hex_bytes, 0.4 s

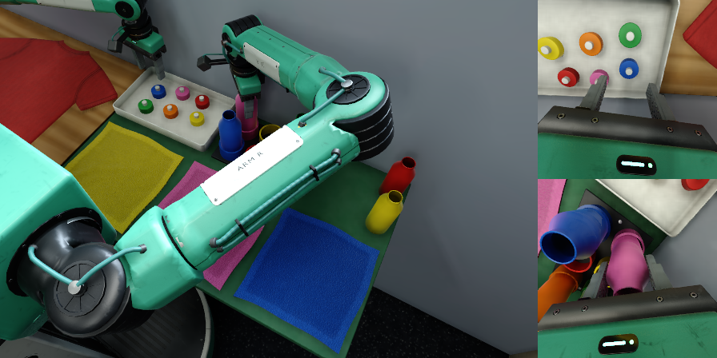R -35 724 656, -1 100 0, -29 -1 96, 54. L -296 736 786, 0 100 0, -83 0 56, 60. Base. Camera 841, 3 86 51, 100 -4 0

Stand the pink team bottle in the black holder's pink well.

8018028808008008008AE800800800800800800742800800800
